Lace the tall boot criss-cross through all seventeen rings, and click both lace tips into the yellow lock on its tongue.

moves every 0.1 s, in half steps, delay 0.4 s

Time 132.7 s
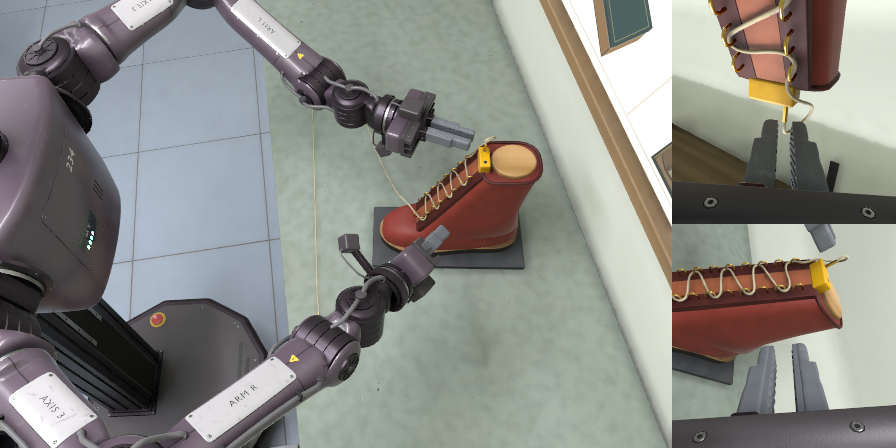C559 R529712374559531575549413498012e437661274 L543702413590500456544500590009e429668486

R494498454e477520475 L455516478484506532500
R496498460 L458514477484506532500
R494498468 L458514477484504532500
R493496479 L458514477484502532500e498486499
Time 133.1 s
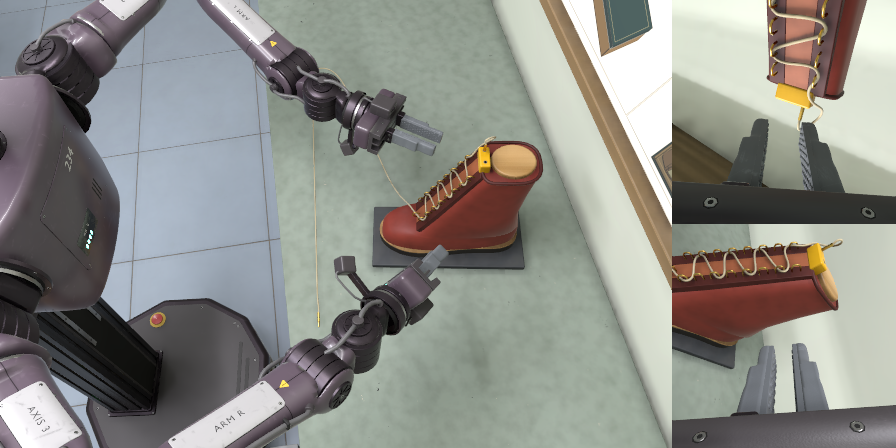C559 R528711364559531575549413498012e432661268 L530704412588511454544517588030e419667494

L457518478485500535500
R499498497 L460518478485500535500
L462518477486498533500
L462520477487496534500
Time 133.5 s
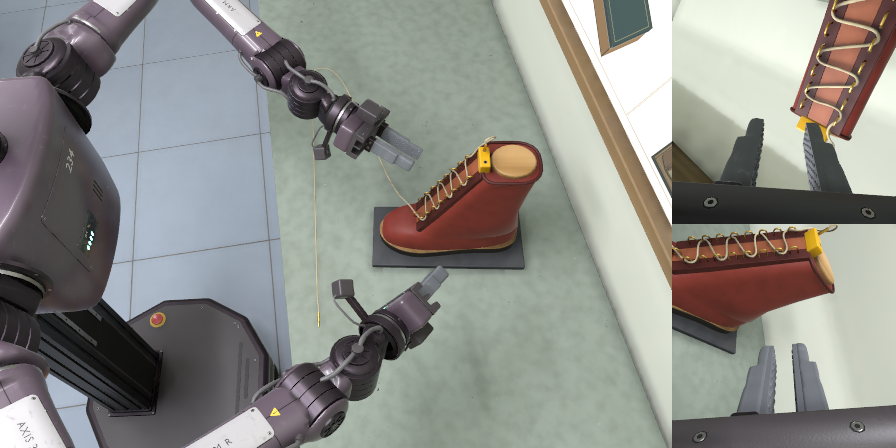C559 R527711356559531575549413498012e427663263 L521708407582526448540539583030e415666497

L461520476487496534500
L462522477490494533500
L464522478490490533500
L467522477492490534500
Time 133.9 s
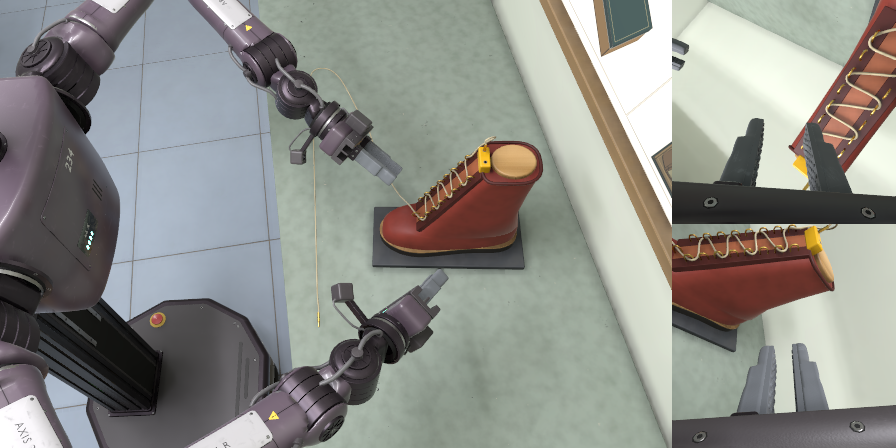C559 R527711355559531575549413498012e426663263 L512712402574540446526557578030e414664497

L467524477492490534500e526484479
L467524477493486532500
L466524478495484533500
L466526478496484534500
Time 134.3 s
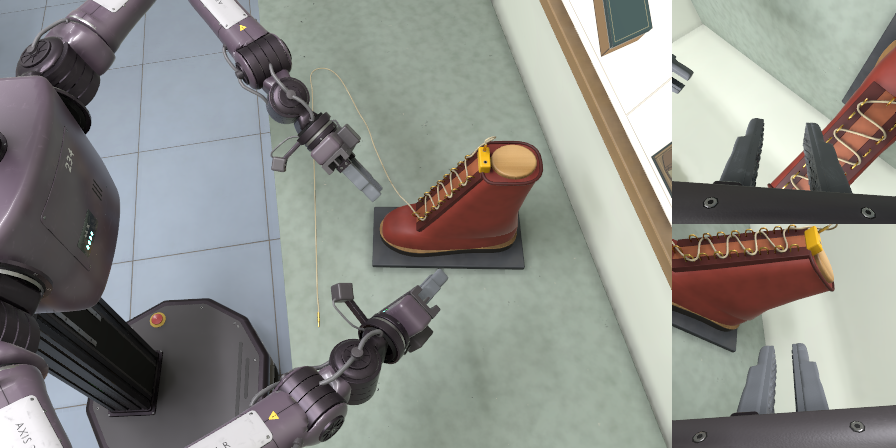C559 R527711355559531575549413498012e426663263 L504718397565554446505568573030e416663496

L467526477497482532500
L467526477498480530500
L466526478499480529500
L469524478499478529500
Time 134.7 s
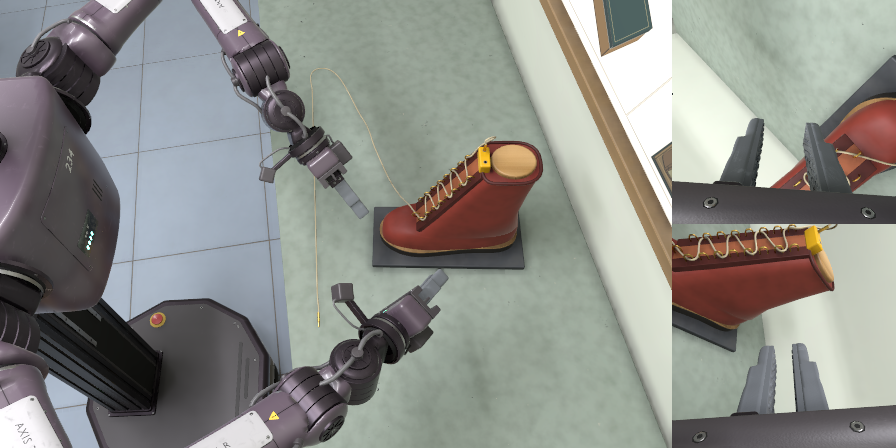C559 R527711355559531575549413498012e426663263 L498723392556565448483570569030e421660492

L469524478502476528500
L468526479503476526500e535486453
L470528480504474524500e535492453
L471526478505472525500e537500449
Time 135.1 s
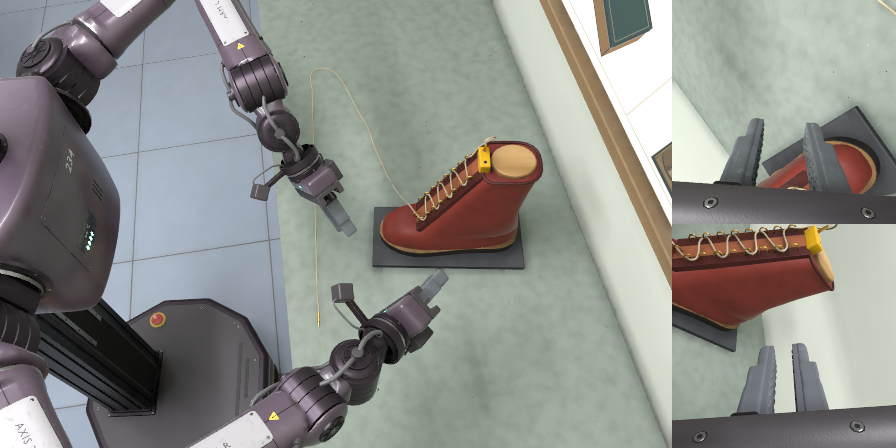C559 R527711355559531575549413498012e426663263 L490730387545577456454563562030e428659485

L471528478506472523500e536504446
L472530479505470521500e532502445
L474528480507470517500
L474528480510468516500
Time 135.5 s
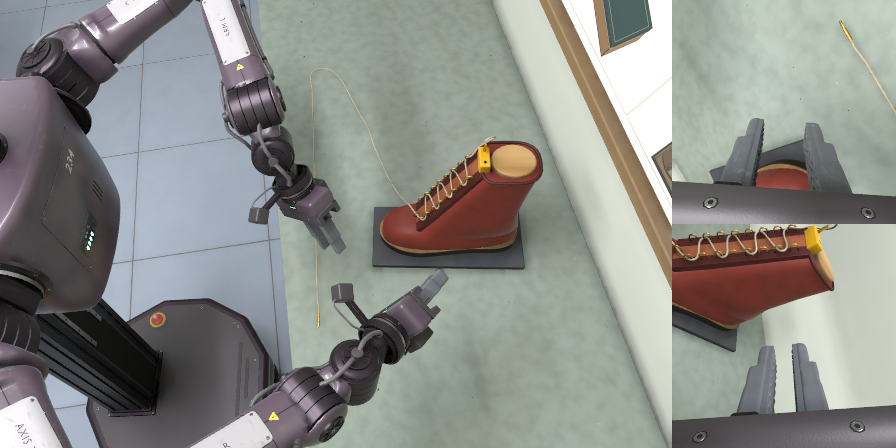C559 R527711355559531575549413498012e426663263 L484736382536587465431550552030e435657476

L475528478509468513500
L477530479509468513500
L478530482510468512500
L478528482511468510500
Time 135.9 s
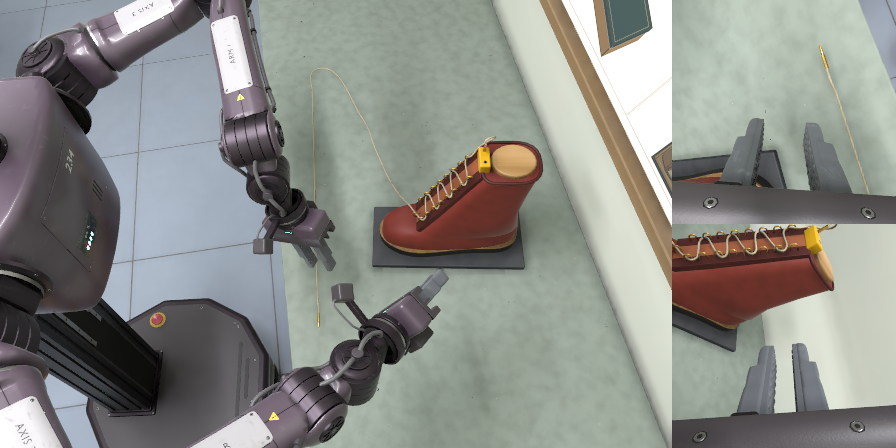C559 R527711355559531575549413498012e426663263 L478743377529593478414535536030e443657464

L478526482511470510500e512502428
L480522486509474509500e506490436
L485516490507480508500e502490452
L489510495504486504500e501496467
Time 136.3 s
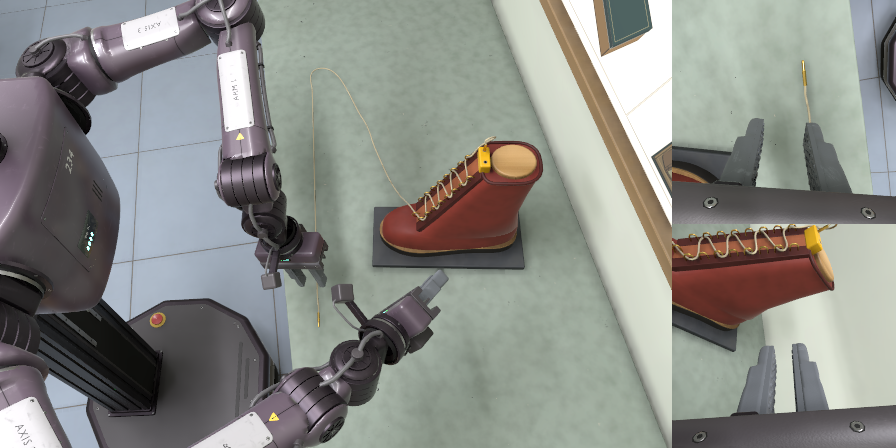C559 R527711355559531575549413498012e426663263 L474750372524597492404525515030e448660449

L494506499e500498482
hold
L499498502
hold
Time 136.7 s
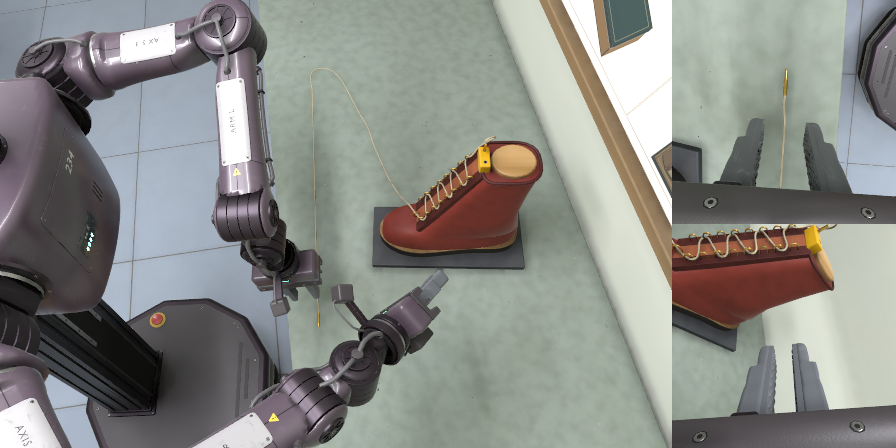C559 R527711355559531575549413498012e426663263 L470754368518598502402518498030e450659436

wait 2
R496498503 L498498504
R496498504
L498498504
hold
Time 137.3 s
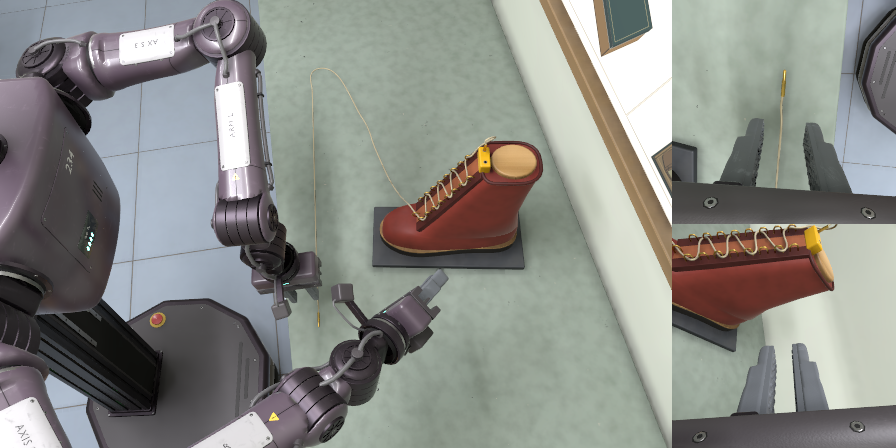C559 R527711355559531575549413498012e426663263 L470755368517598503402518497030e450658434

hold
L504514502499500506492
L508528502497500514500
L511542501497500519500
L513548502496500521500
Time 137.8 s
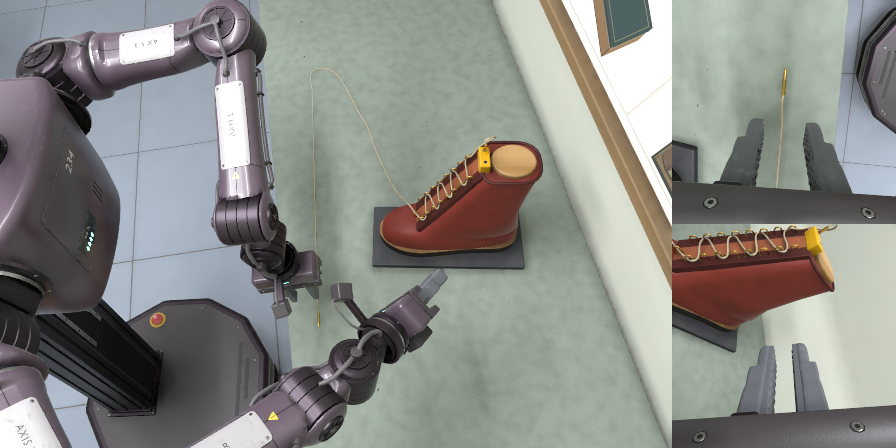C559 R527711355559531575549413498012e426663263 L470755369518598502402518497030e450658434

L511548501496498516500
L505544503498498508500
L499532502
L497520501500500500500
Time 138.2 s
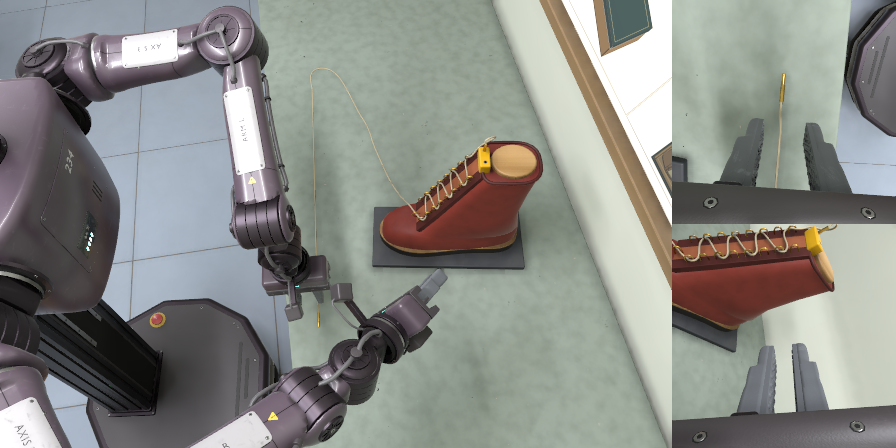C559 R527711355559531575549413498012e426663263 L472761369508600501400508497025e450663434

L497510501
hold
L498498504
L498498504
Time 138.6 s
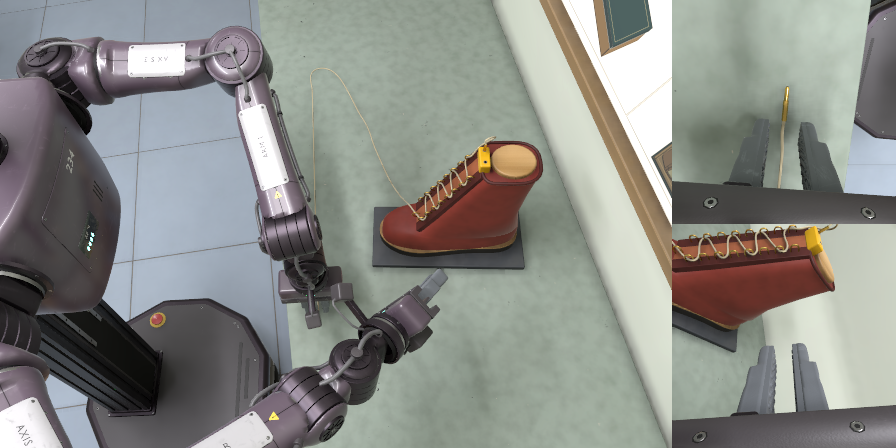C559 R527711355559531575549413498012e426663263 L474770368500600500400500496022e451669432

L499500502500500500490
L497510501
L497518501
L500516500
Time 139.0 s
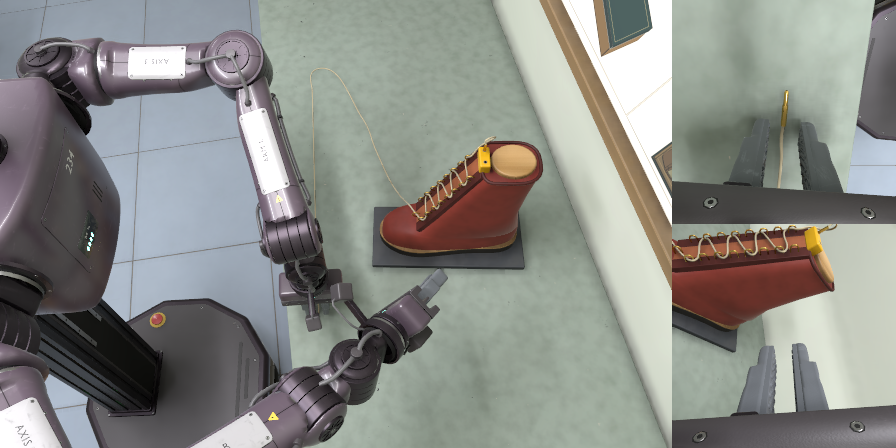C559 R527711355559531575549413498012e426663263 L474772368500600500400500496022e451670431

L498510499
L497504501
L497504501500502500488
hold
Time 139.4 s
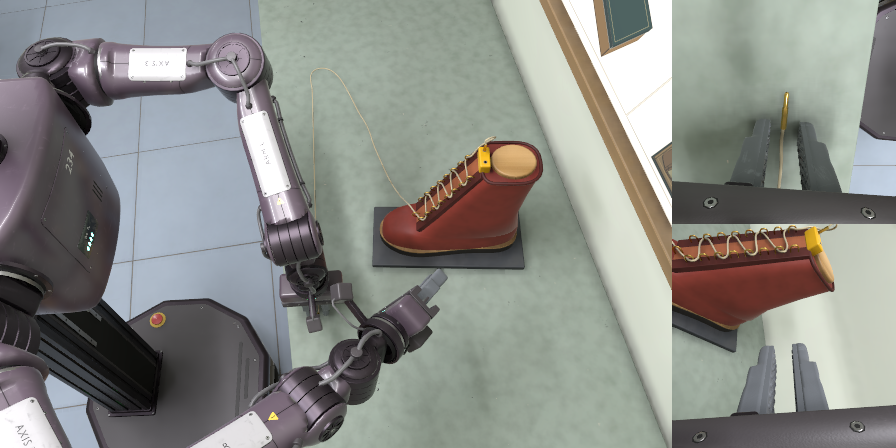C559 R527711355559531575549413498012e426663263 L474774368500600500400500496021e451672431

hold
hold
hold
hold
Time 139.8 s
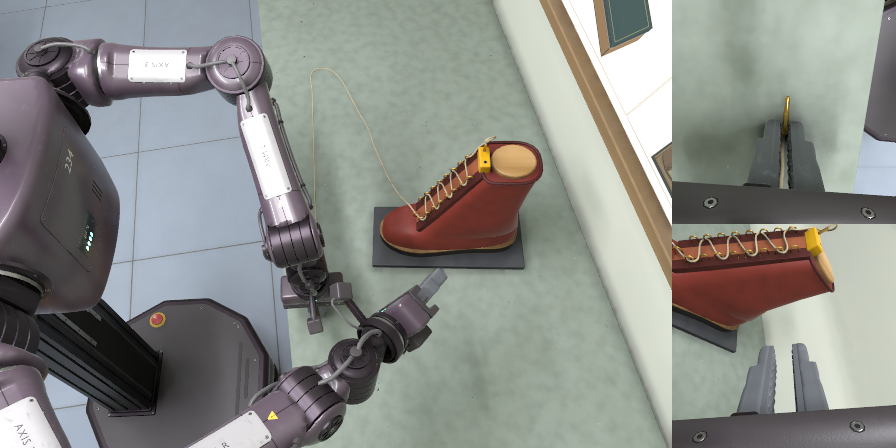C559 R527711355559531575549413498012e426663263 L474775368500600500400500496003e451672430

L497492505499500497500
L498474508499500493500e499478511
L501448512499500488500e499460520
R496498504 L502428519499500484500
R493502510 L505412530499502479500
R492506516 L514408543499502475500
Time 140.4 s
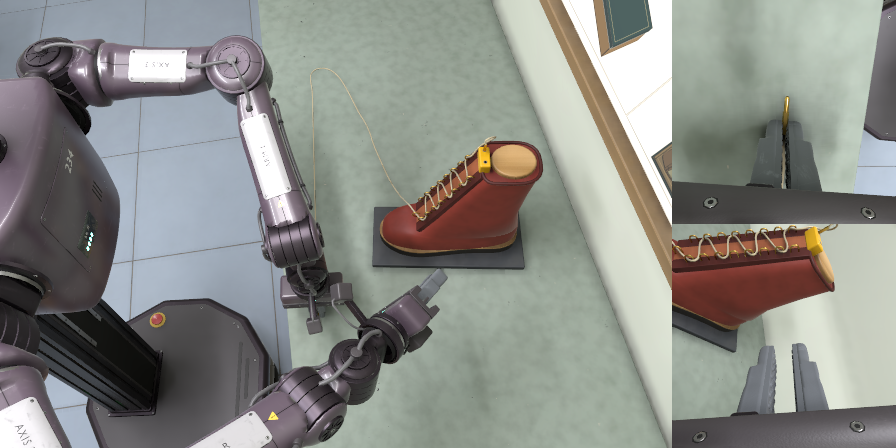C559 R527711355559531575549413498012e426663263 L474775369501600500400501497003e451672431

R492512525 L522416558501502471500
R488518532 L529426571500504469500e474450570
R484526541 L536438581499504466500e468458578
R482530549 L539448587499502466500e463472582
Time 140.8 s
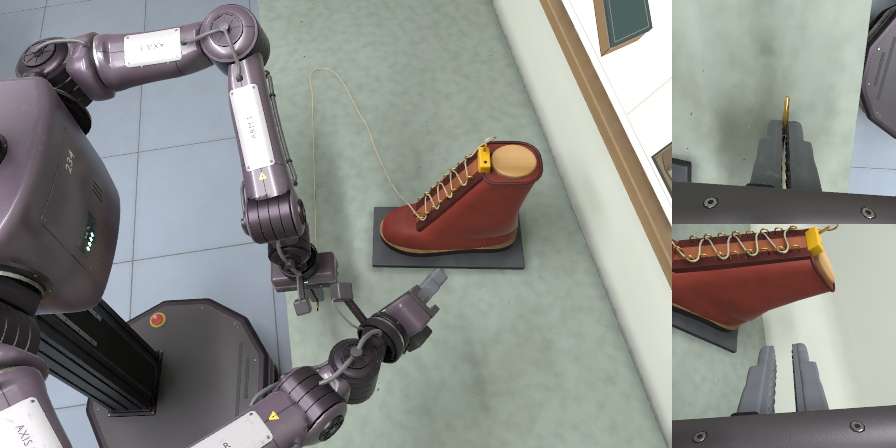C559 R526712356559531575549413498012e426663263 L475760372513599499401513497003e450661439

R478534558 L542454590498502468500e458486588
R477538564 L544460591498504468500e452494588
R475544572 L546466590500504464500
R474548579e541526547 L550470588500502464500
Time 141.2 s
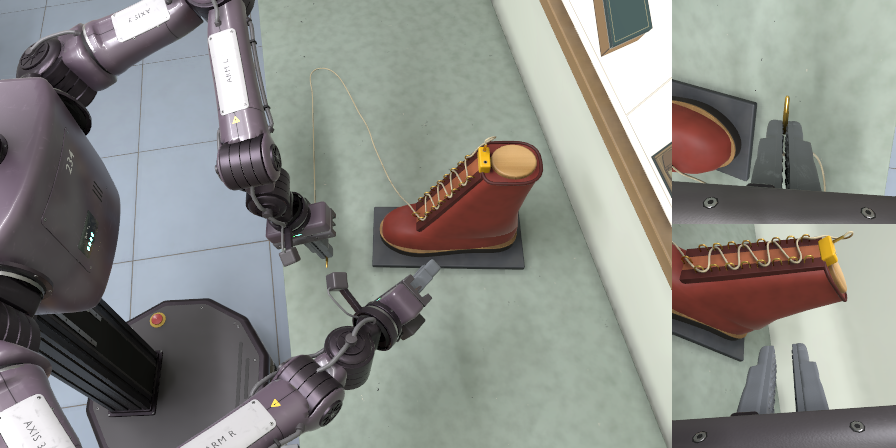C559 R524716363559531575549413498012e429665265 L482743387537593498407537500002e444650455

R477548578e542528555 L556480580498502463500e467516544
R481546573e537532555 L560494568498504463500e448540568
R487542565e533532555 L566514551497506462500e455582567
R495540558e528532552 L571536540498504463500e475586541
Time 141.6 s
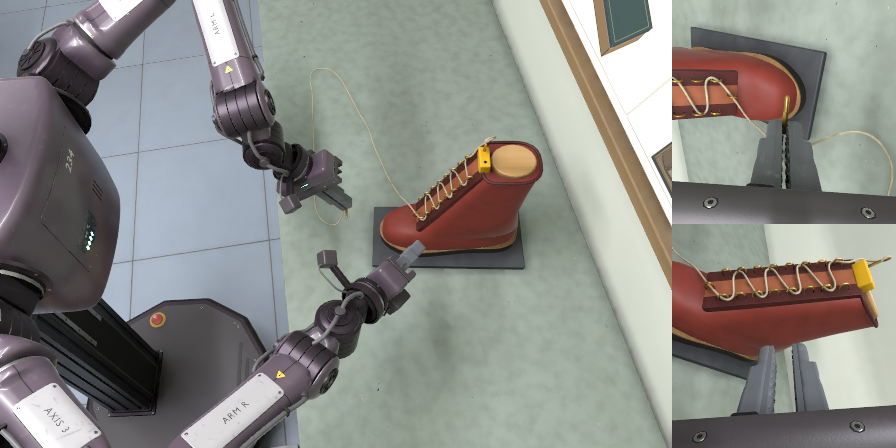C559 R520725377559531575549413498012e436669272 L492734407559580496420560501003e433648476

R505530547e522528549 L571540524501502471500e506562505
R508526538e518526545 L562540506500502482500e522550487
R508520529e513522536 L546530489e529538483
R505514521e510516530 L529520488
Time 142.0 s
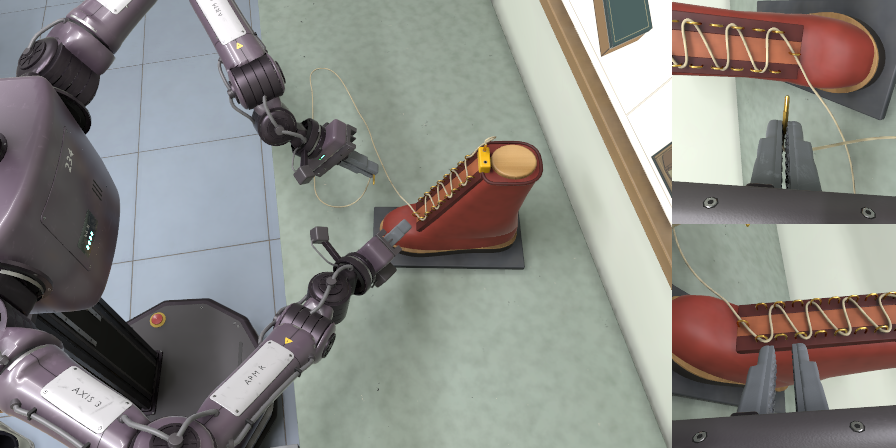C559 R516735392559531575549413498012e444676283 L504732421577564495436577502003e422658491

R502506510 L512510490
hold
hold
hold
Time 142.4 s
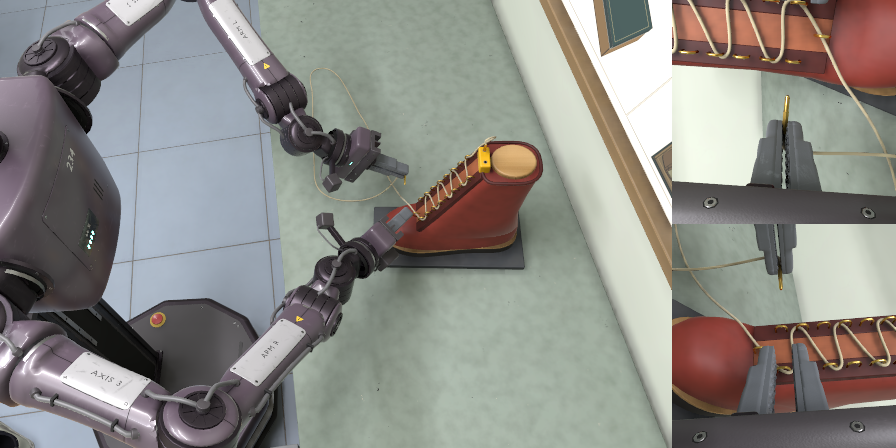C559 R518742403559531575549413498012e448681292 L520742426587549494451587503003e424669491

hold
L499498497
R499498497
hold
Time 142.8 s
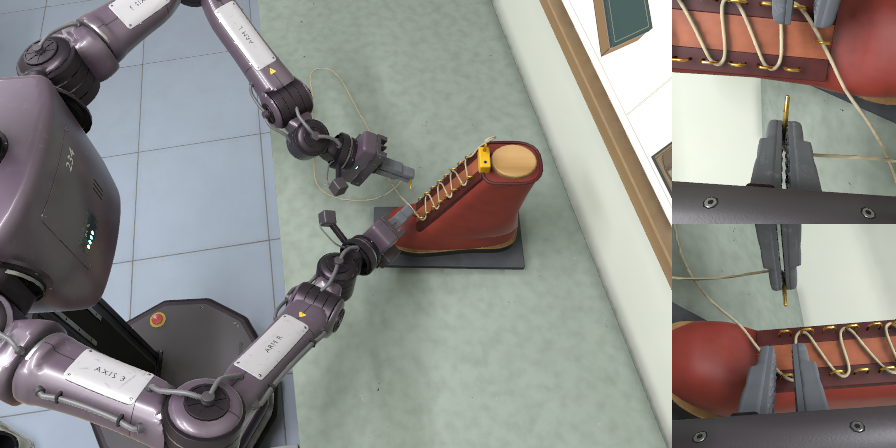C559 R518743405559531575549413498012e449682294 L522743425587549493451587503003e425670489

R497498496
hold
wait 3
R500500500500500500497 L504506496
L513514491501498498500
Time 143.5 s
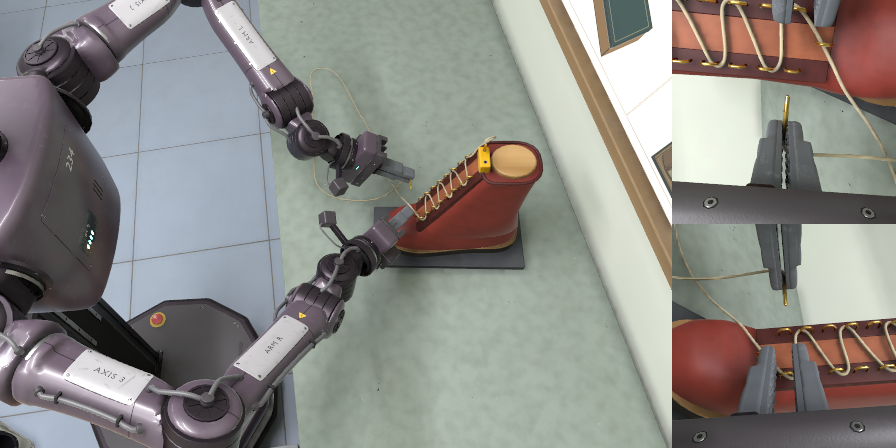C559 R519743404559531575549413498012e448682294 L522743425587549493451587503003e425670489

R501500503 L515512492
R503500504 L514508494
R504500506 L511506496
R504500509 L509504496
R505502512 L504500493
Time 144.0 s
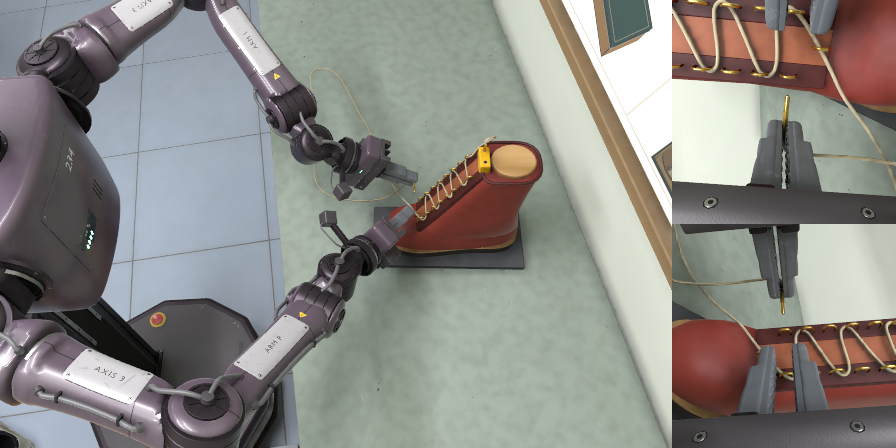C559 R519744405559531575549413498012e449682294 L524745424587549494451587503003e427671488

R507504513 L499500488
R510504512 L496498485
R510504512 L496498485
R507502513 L497498483
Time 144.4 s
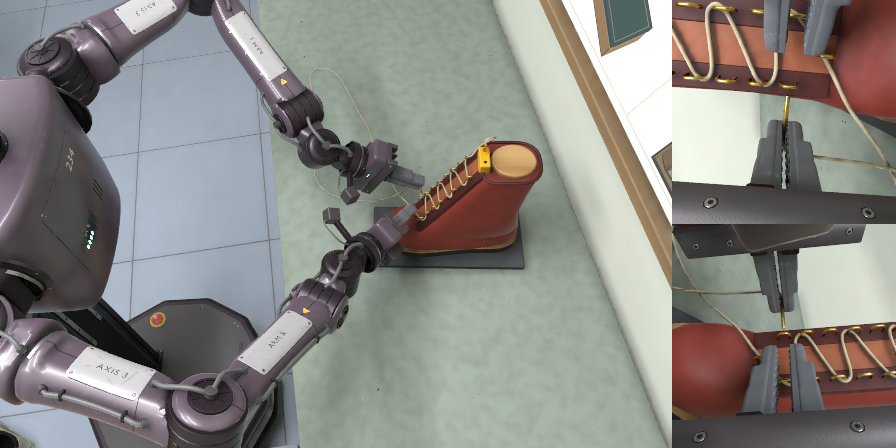C559 R520744407559531575549413498009e449683296 L527747423587549494451587503003e430672485

R508502511 L497498483
R508502506 L496498485
R504502504 L496498487
R501502503
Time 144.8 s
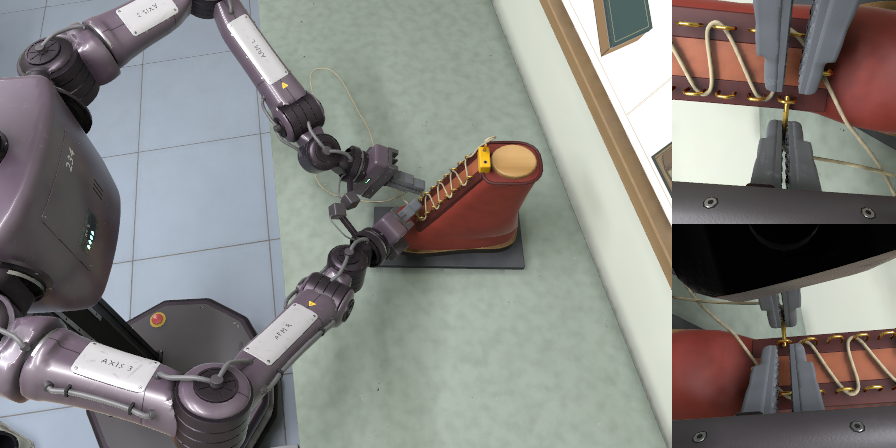C559 R523746410559531575549413498009e450684300 L527747420587549494451587502003e431672484

R502502501
R500500500
R498498499 L499498497
hold
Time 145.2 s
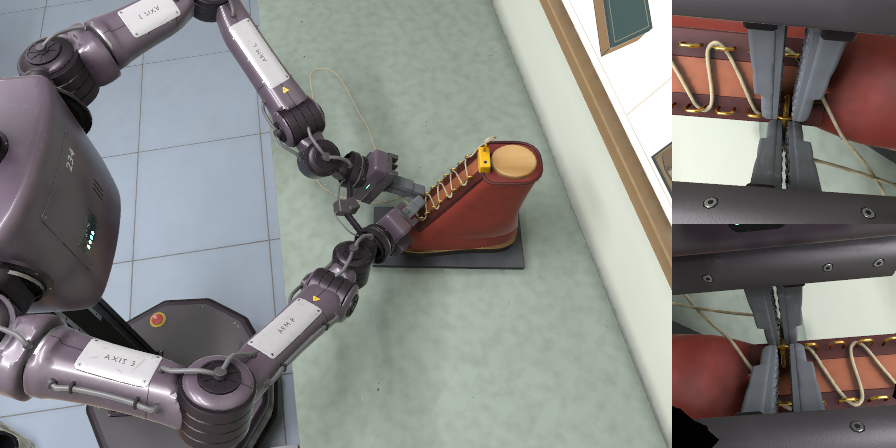C559 R525746412559531575549413498009e451685303 L527747417587549494451587503003e432673483

R498498499500500500492
hold
hold
hold
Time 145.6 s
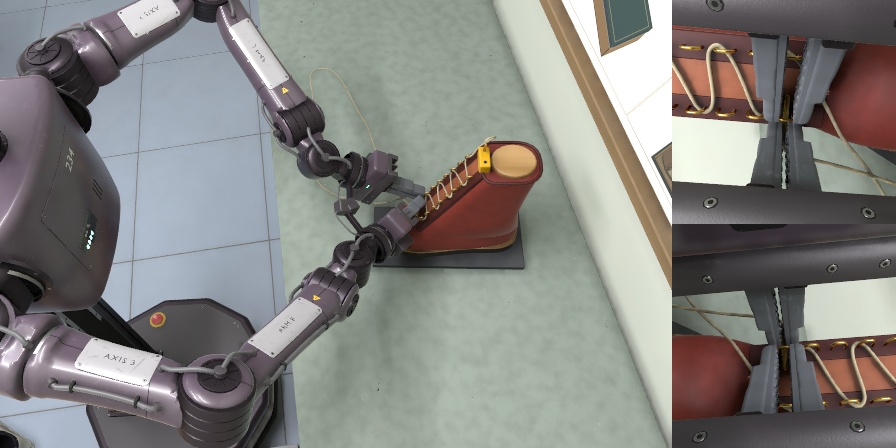C559 R525747412559531575549413498009e451686303 L527747417587549494451587503003e432673482

hold
hold
hold
hold
hold
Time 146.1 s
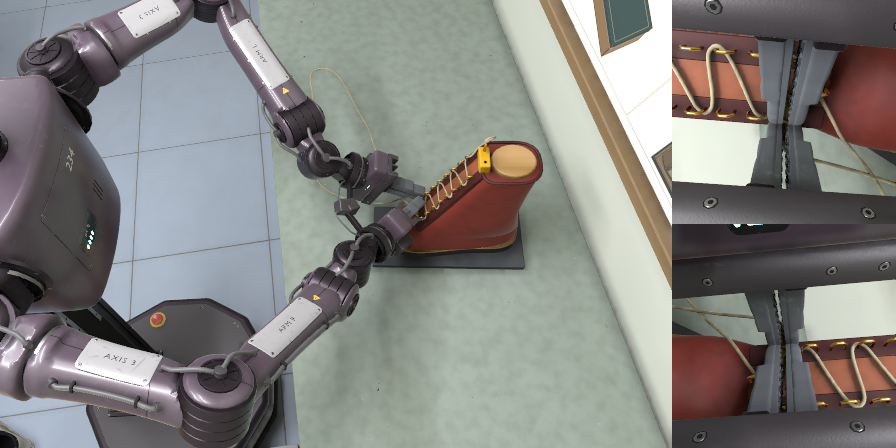C559 R525747412559531575549413498003e451686303 L527747417587549494451587503003e432673482

hold
L496498498
hold
L497498496
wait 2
L496498498500502500510
L496498498498502499506
hold
L496498498500500500500
hold
L499496497
R499498497
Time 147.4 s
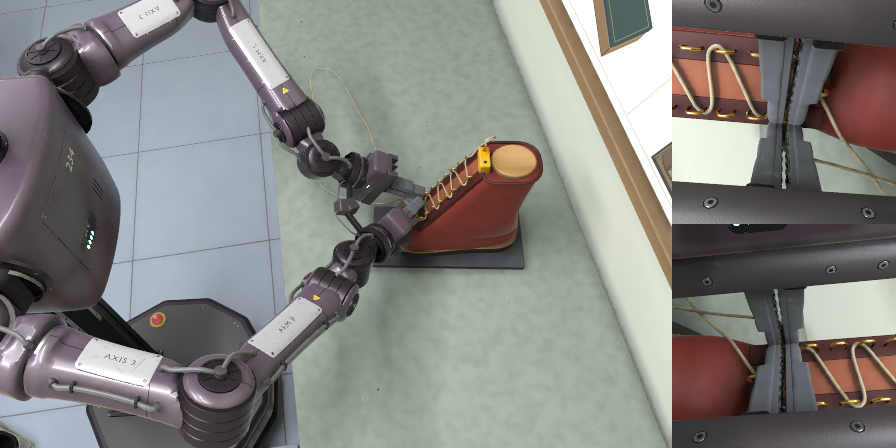C559 R525747412559531575549413498002e451686303 L527747417587548493452588502003e432673482

R497498492 L498498499
R496498485500504500500
R496498480494514499500
R494496481487526500500e504480502
